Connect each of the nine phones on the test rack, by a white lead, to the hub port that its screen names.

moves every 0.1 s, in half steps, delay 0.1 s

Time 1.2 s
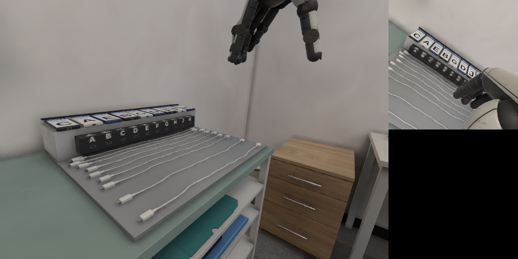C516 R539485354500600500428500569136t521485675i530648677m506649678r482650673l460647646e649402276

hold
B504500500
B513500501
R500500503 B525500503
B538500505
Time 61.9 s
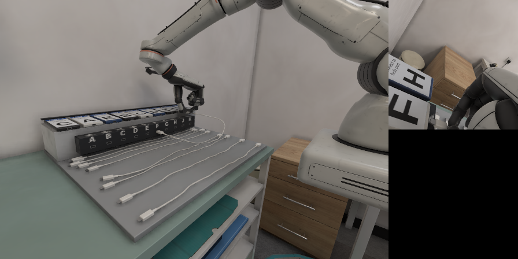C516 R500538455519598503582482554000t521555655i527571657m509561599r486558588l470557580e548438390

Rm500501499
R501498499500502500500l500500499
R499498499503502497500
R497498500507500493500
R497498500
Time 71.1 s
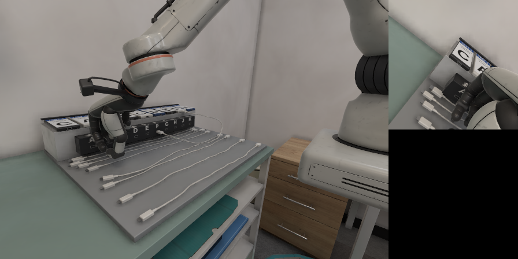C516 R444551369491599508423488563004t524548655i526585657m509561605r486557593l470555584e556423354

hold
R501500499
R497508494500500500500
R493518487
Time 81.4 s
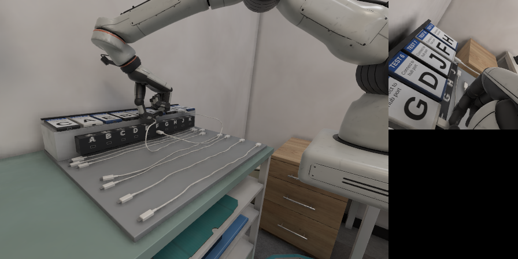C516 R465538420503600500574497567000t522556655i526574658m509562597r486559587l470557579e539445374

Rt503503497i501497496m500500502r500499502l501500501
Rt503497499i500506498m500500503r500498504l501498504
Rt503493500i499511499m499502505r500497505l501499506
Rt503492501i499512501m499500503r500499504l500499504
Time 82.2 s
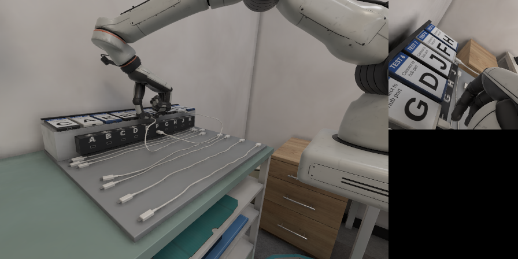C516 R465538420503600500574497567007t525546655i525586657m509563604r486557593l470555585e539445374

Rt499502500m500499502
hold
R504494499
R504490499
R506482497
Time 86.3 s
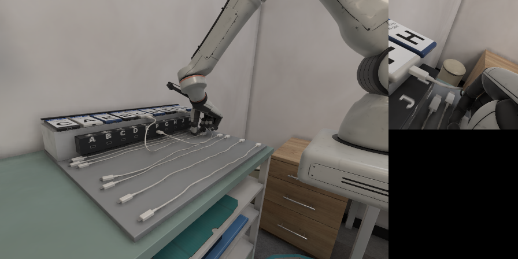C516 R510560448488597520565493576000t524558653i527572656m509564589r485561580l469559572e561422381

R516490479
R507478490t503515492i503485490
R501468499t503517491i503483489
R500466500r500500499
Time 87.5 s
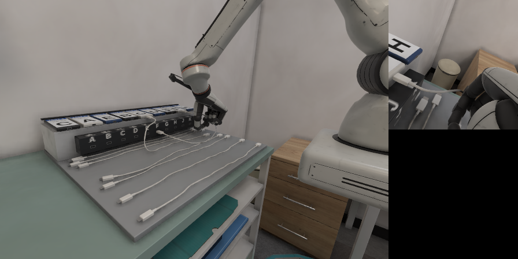C516 R512553444490597520570493571000t524558653i527572656m509563591r486560580l469559573e564419379

R496498493496534496500t500491502i498511501m499499512r500498511l501498506
R496500493496536496500l500500504
R497500494497536497500r500498505l501500503
R496498496497536497500m500500502
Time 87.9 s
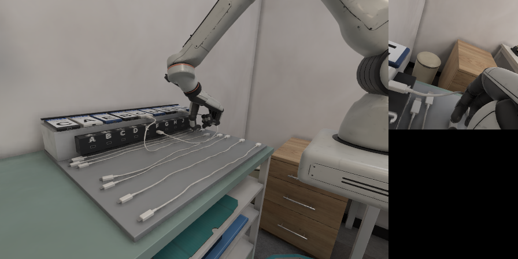C516 R511552443498598520586492551002t524550655i525584656m509561604r486557592l469556581e557425381

R496498496496536496500r500500501
R497498494496536496500l500500502
R499498496494536497500
R499498496496536498500
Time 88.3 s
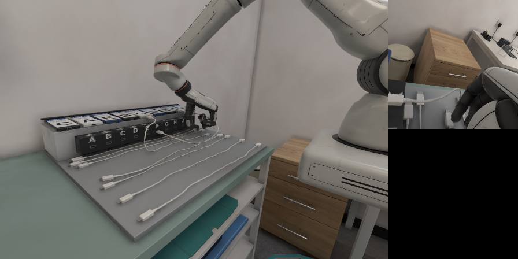C516 R510552441506598517596490526003t524549655i525584657m509562605r486557594l470556584e552432386

R497500497496536498500
R499500496494536497500
R500498497493536498500
R499498499494536500500
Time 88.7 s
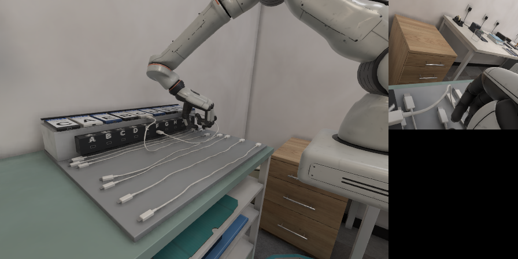C516 R510552440512599511599488498003t524549655i525584657m509562605r486557594l469556585e548440391

R499498499494536500500
R499500496494538500500
R500500497494536500500
R500498497494536500500
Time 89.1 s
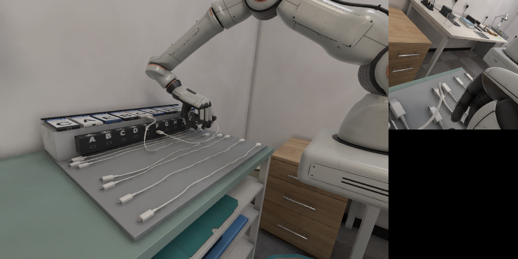C516 R509552439515599503595487471003t524549655i525584657m509562605r486557594l469556585e547446397

R500498497496536501500i501500500m499500500
R502498496494536503500
R502498496494536503500
R500498497494536503500
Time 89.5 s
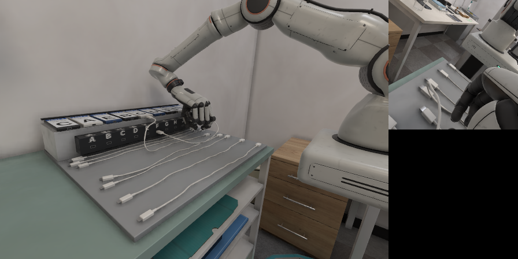C516 R508552438514599497585486450003t524549655i526584657m508561605r486557594l469556585e547449402

R500498497494534503500i499500500m501500500
R502496496494532503500
R502498496497526503500
R503498497499516501500
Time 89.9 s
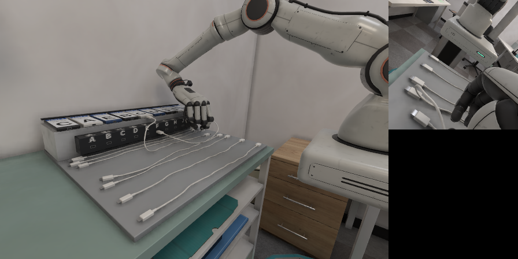C516 R508552436511599489568484428003t524549655i526584657m509561605r486557594l469556585e550451407

R503498500499508501500
hold
hold
R501498499
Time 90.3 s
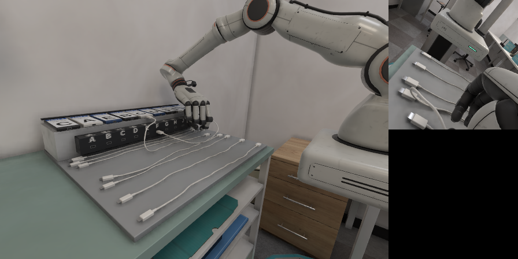C516 R508552436510599488564484424003t524549655i525584657m509561605r486557594l469556585e551451408

hold
hold
R510508507500496500500
R516518515500494500500
R520530522500492500500
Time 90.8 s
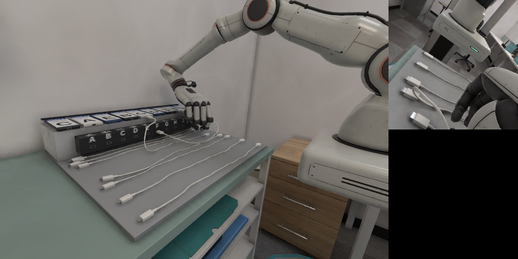C516 R509554438510599488565484426003t524549655i525584657m509561605r486557594l469556585e551452409

R522534523500492500500
R516532515
R508526506501498501500
R503518500
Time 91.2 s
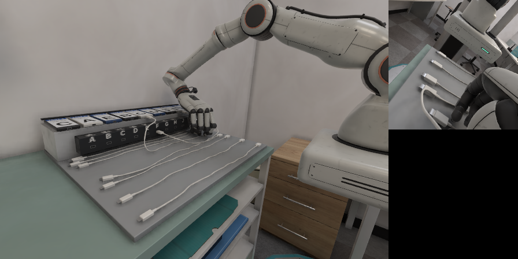C516 R512560441510599489568485429001t524550654i525584657m509561605r486557594l469556585e551455411

R504518499t501498501
Rt501497502
R506516497t501499503i500497500
Rt501501502i501495500
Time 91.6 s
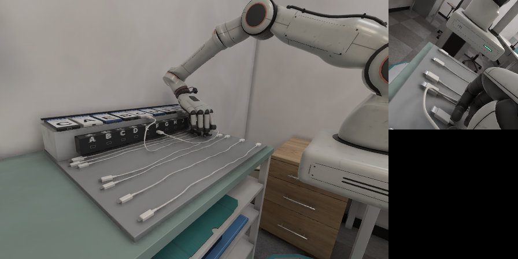C516 R512560441509599490568487428000t524552652i525585656m509561605r486557594l469556585e551455410

hold
Rt501502502
Ri500495500
Ri500495500
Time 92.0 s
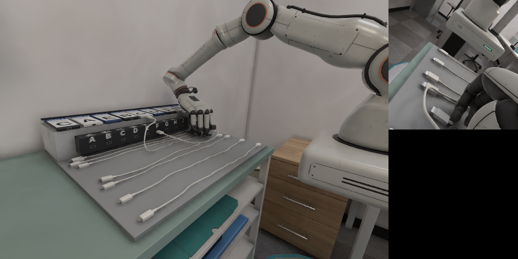C516 R512560442509599490568487428000t524552653i526582657m509561605r486557594l469556585e551455410

Ri500495500
Rt501502502i501495500
Ri501495500
Rt501498502i501494500
hold
Ri500494499
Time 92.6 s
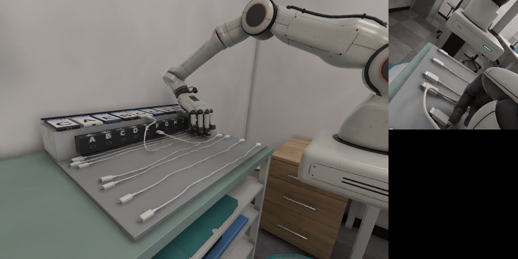C516 R512560441510599490568486428000t524551653i526578657m509561605r486557594l469556585e551455410

hold
Ri500494499
hold
hold
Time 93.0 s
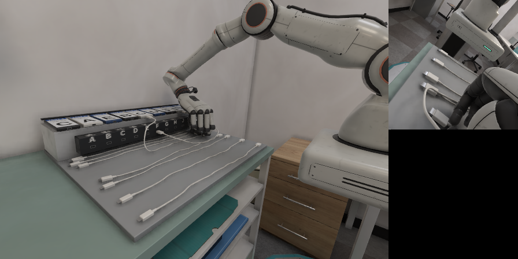C516 R512560441510599490568486428000t524551653i526576657m509561605r486557594l469556585e551455410

Ri501495500
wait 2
Rt500499501i500495499
Rt500503500i500497498
Rt502510497i502490495m500500497r500501496l501500497
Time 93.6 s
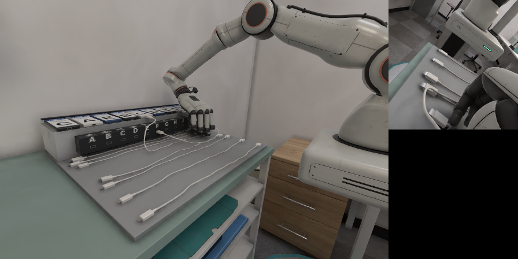C516 R512560441510599490568486428000t524551653i527575656m509561605r486557594l469556585e551455410

Rt503517493i504484490m500499495r500500496l501501496
Rt503516494r500500496
Rm500500495r500500496l501501496
Ri503486492m500500495r500500496
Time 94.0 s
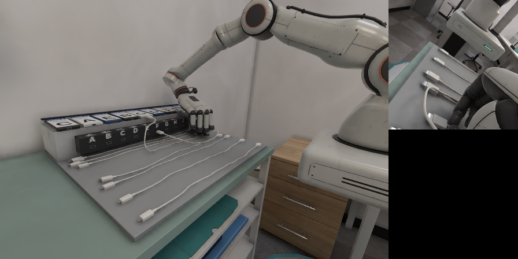C516 R511561442509599490569487428000t524554652i527572655m509561600r486557589l470557580e551455410

Rr500501496l501501497
Rt502512496i502489494m500500496r500501496l500501497
Rt502510497i502491495m500501496r500501496l500501497
Rt502507499i501493497m500501498r500501497
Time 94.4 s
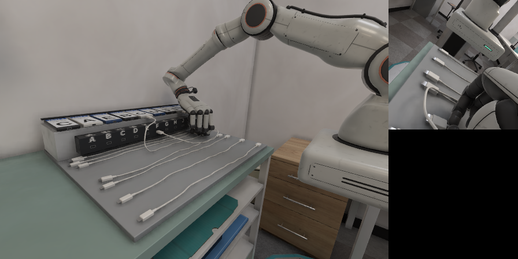C516 R511560442509599490569487429000t524554652i530571655m509561594r486558584l470558576e550455410

R509514497t500504500i498496498m500501500r499501500l501500500
R507504496t501502501i499498500m500501503r499500502l501499502
R509494495t501502501m500500504r500500504l501499503
R506484495t501503500m499500505l500499503
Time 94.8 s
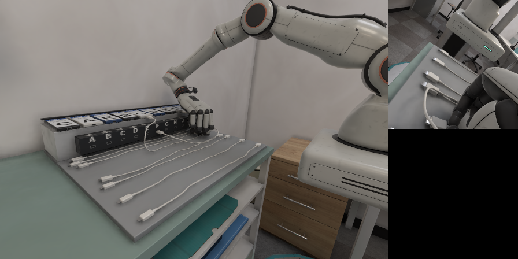C516 R512560441510599490569486429000t524553654i527572656m510562596r486558585l470557577e551454410

R506474497t501504499i500497498r500500503l500499503
R506466497t501505499i500496498
R506464495t501505498i501495497m500500499r499500500l501500500
R504476496t501506498i501494497m500500498r500501497l501501498
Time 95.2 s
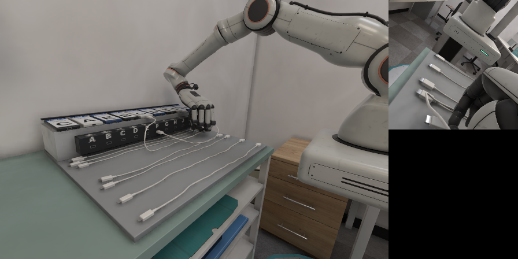C516 R513554441510599489569485429000t524554654i527572656m509562598r486558588l469556580e552450409

Rm500501496r500501496l501501497
R501500499499500499500t501507497i501493496r500501496l500501497
Rt502508497i502492496m500501496r500501497l500501497
Ri502492495m500500496r500501497l500501497
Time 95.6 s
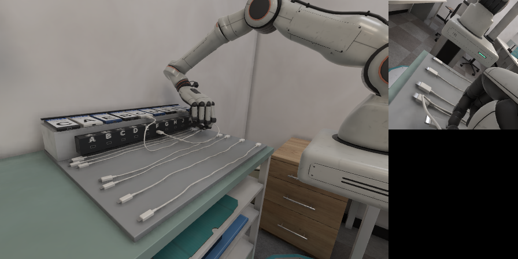C516 R513553440510599488568484429000t524554654i527572657m509563595r486559584l469558576e552450409

Rt502509496i502491494m500501496r500501497
R501496499500496500500r499501497l500501498
R502490496500490500500m500501498l500501498
R502484493500484500500t501506498i500494497m500499500l501500500
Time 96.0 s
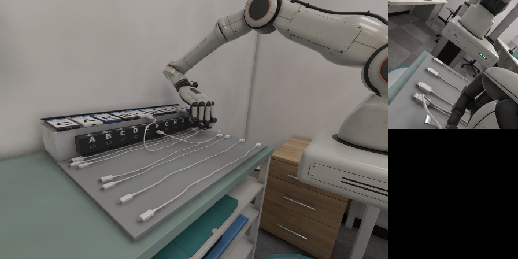C516 R513552440511599489571484431000t524554655i528572657m509564590r485560580l469559573e552450408

R500480489501478501500t501504498i500496497m500499503r500500502l501499502
R498480483501470501500m500499505r500499504l501498504
R497482476500466500500t501505498i501495497m500499505r500499505l501498504
R494488470500464500500i501494497m500499504
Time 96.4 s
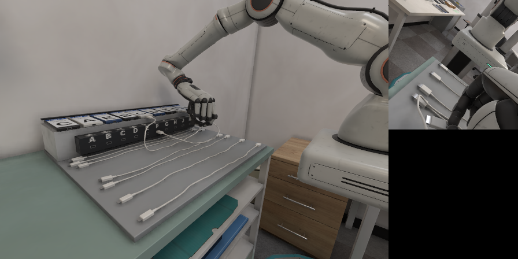C516 R512548437512599491584486448000t524554655i528572657m509563595r486559584l469557577e551445403

R493492466500464500500t501506497i501493496
R494496462500466500500t501507497l501500501
R493498460500466500500i501492495
R493498460500464500500t501508497
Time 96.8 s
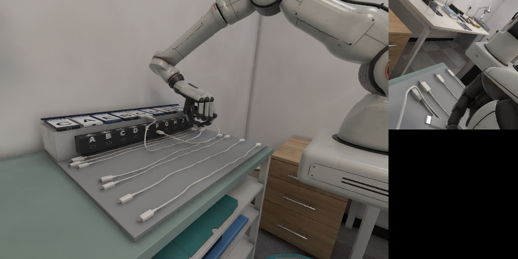C516 R510547429513599495595486472000t524554655i528572657m509562597r486559586l470557578e549440394

R491496462500466500500t501509496
R493496463500466500500i501491494
R493498463499464501500t501510496i501490494m500501499l500500499
R493498463499466501500t502510495i502490493r500500499
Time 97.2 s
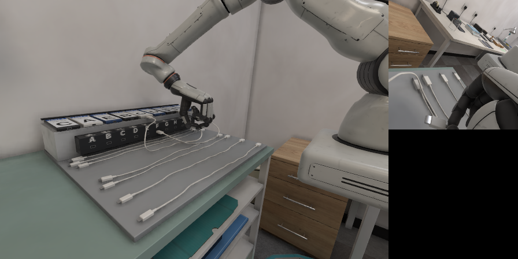C516 R508547421513599498599487499000t524555655i527572657m509562596r486559586l469557578e549435385

R493498466500466500500t502511495i502489493
R490500474500466500500t502511494m500500499r500500499
R485500484500466500500t499509496i497492495
R480504497497466500500t499506497i495496497m500500501
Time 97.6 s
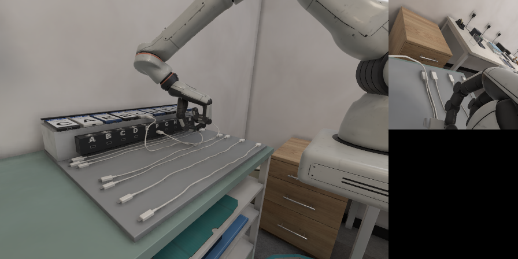C516 R505547415513599501596487525000t526555655i533571657m509563595r486559585l469557577e549432378

R477506508499464501500t499504498i495496497m500500502r500500502l501500501
R474508516499466501500m500499503r500499503l501500502
R474506519501468501500m500499503
R470508520501472501500l501500502
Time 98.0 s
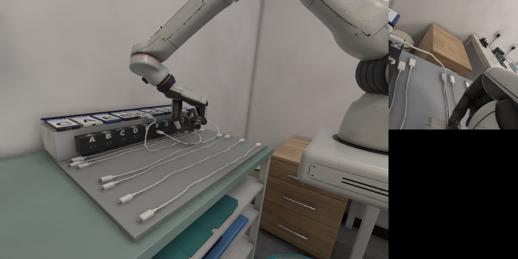C516 R499549418513599504586487549000t523554655i527571657m509561598r486558587l469557579e548432375

R467510520500480503500r500500501
R464510520500488503500m500501501
R468508519
R477506513501498501500
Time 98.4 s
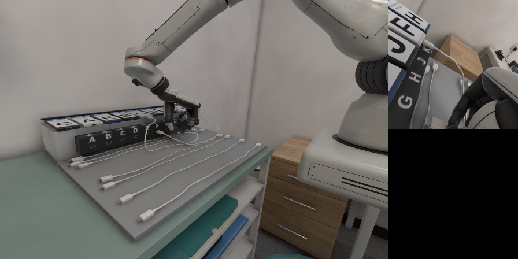C516 R491551423512599504581487557000t523554655i527571657m509562599r486558588l470557580e545437376

R487504509
R496502504
hold
Rr500500499l500500499
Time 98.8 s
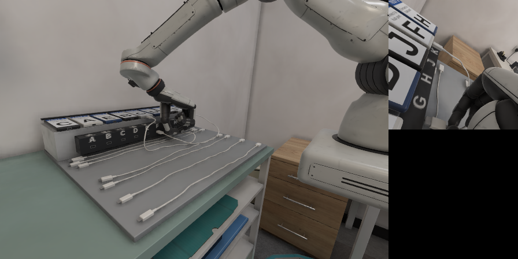C516 R489552424512599505581487558000t523554655i527571657m509562599r486558588l470557580e543439376

Rm500500499
R501496501499500501500
R500496506497500503500r500500499l501500499
R495494510496500504500t502505498
R493496510496500504500
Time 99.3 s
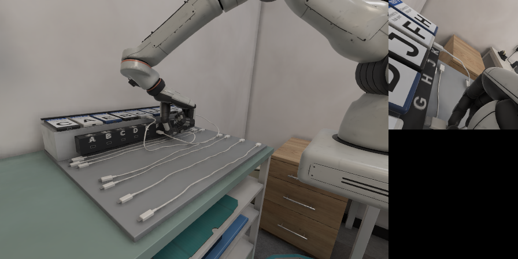C516 R488552425511599504581489558000t523554655i527571657m509562598r486558587l470557579e544439377

R494496508
R496498507
R496498507
R497500506500502503500
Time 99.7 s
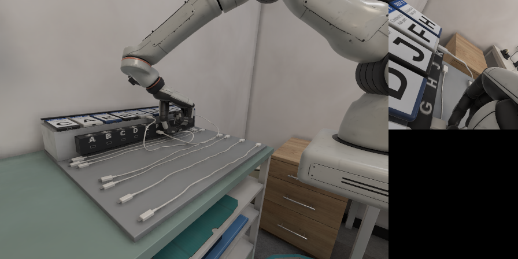C516 R486552426509600502581491558000t523554655i527571657m509562598r486558587l470557579e543440378

R497500503497504506500
R494500505
R493498510498502504500
R490498510l500500501
